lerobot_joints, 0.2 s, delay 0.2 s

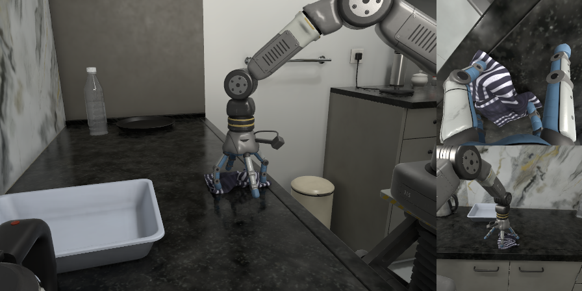R joints 30 48 83 0 49 -33, 413 -225 836, 0 0 -100, 100 6 0, 97, tips 0 -56 124, 89 0 115, 0 54 124, -88 0 115. Torso joints 184. Camera 636 452 1134, -23 -93 -28, -97 25 -1
{"j1.pos": 29.9, "j2.pos": 47.6, "j3.pos": 83.0, "j4.pos": 0.2, "j5.pos": 49.5, "j6.pos": -33.2, "grip.pos": 77, "thumb_x.pos": 0.0, "thumb_y.pos": -56.5, "thumb_z.pos": 123.6, "index_x.pos": 88.6, "index_y.pos": 0.0, "index_z.pos": 115.0, "middle_x.pos": 0.0, "middle_y.pos": 54.0, "middle_z.pos": 124.2, "ring_x.pos": -87.9, "ring_y.pos": 0.0, "ring_z.pos": 115.4, "t1.pos": 184.3}

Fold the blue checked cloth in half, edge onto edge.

{"j1.pos": 29.5, "j2.pos": 48.2, "j3.pos": 82.5, "j4.pos": 0.2, "j5.pos": 49.5, "j6.pos": -32.8, "grip.pos": 100, "thumb_x.pos": 0.0, "thumb_y.pos": -71.8, "thumb_z.pos": 122.8, "index_x.pos": 92.5, "index_y.pos": 0.0, "index_z.pos": 112.0, "middle_x.pos": 0.0, "middle_y.pos": 71.5, "middle_z.pos": 122.4, "ring_x.pos": -97.4, "ring_y.pos": 0.0, "ring_z.pos": 107.7, "t1.pos": 184.2}
